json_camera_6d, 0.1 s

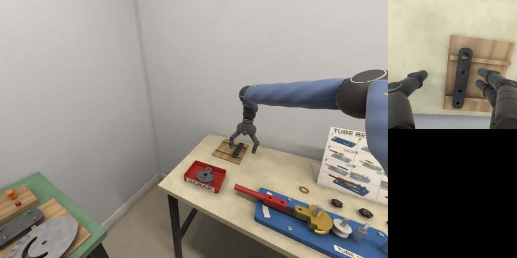R 311 120 926, -2 90 44, -88 -23 42, 112, tips 0 -68 176, 15 67 178, -15 67 178. Base. Camera 585, 0 -90 -45
{"arm": {"position": [0.311, 0.120, 0.926], "rotation": [-0.482, 0.381, -0.789, -0.876, -0.229, 0.424], "gripper": 0.112, "thumb": [0.000, -0.068, 0.176], "index": [0.015, 0.067, 0.178], "middle": [-0.015, 0.067, 0.178]}, "base": [0.000, 0.000, 0.000]}

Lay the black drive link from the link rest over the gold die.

{"arm": {"position": [0.302, 0.117, 0.964], "rotation": [-0.519, 0.387, -0.762, -0.855, -0.247, 0.457], "gripper": 0.113, "thumb": [0.000, -0.068, 0.176], "index": [0.015, 0.067, 0.178], "middle": [-0.015, 0.067, 0.178]}, "base": [0.000, 0.000, 0.000]}
